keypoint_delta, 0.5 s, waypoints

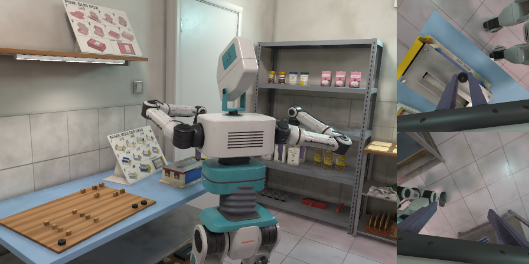R 534 463 1733, 0 100 0, 95 0 32, 128. L 13 481 1763, 0 100 -1, 20 -1 -98, 25. Base. Camera 635, 1 19 98, 100 -3 0

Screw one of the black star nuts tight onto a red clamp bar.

R500500500500499500500500500 L570511597501500528501500477 B500500500
